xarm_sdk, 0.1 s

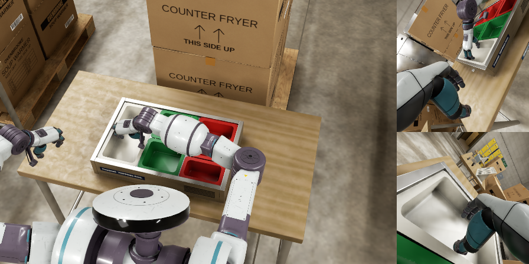R 717 332 73, 33 0 -94, 2 100 1, 73, tips 21 11 154, 30 102 155, 6 108 154. L 472 562 224, 13 28 -95, -91 42 0, 54, tips 21 -21 153, 30 -95 154, 6 -95 154. Base. Camera -391 -318 1678, 59 18 -78, 28 -96 -2
right.set_servo_cartesian([716.6, 331.9, 73.3, 179.4, 19.4, 178.8])
right.set_gripper_position(524)
right.move_thumb(20.6, 11.5, 153.6)
right.move_index(29.9, 102.5, 154.6)
right.move_middle(6.0, 108.0, 154.4)
left.set_servo_cartesian([471.8, 562.4, 224.2, -179.7, 17.9, -114.8])
left.set_gripper_position(386)
left.move_thumb(21.2, -20.9, 153.2)
left.move_index(29.6, -95.4, 154.4)
left.move_middle(5.9, -95.2, 154.3)
base.move(0.0, 0.0, 0.0)

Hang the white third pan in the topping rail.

right.set_servo_cartesian([716.6, 333.5, 74.7, 179.3, 19.5, 178.6])
right.set_gripper_position(434)
right.move_thumb(21.0, 19.1, 153.5)
right.move_index(29.9, 97.5, 154.5)
right.move_middle(5.5, 98.7, 154.3)
left.set_servo_cartesian([472.1, 562.6, 224.6, -179.7, 17.9, -114.8])
left.set_gripper_position(387)
left.move_thumb(21.4, -20.6, 153.2)
left.move_index(29.6, -95.6, 154.4)
left.move_middle(5.9, -95.4, 154.3)
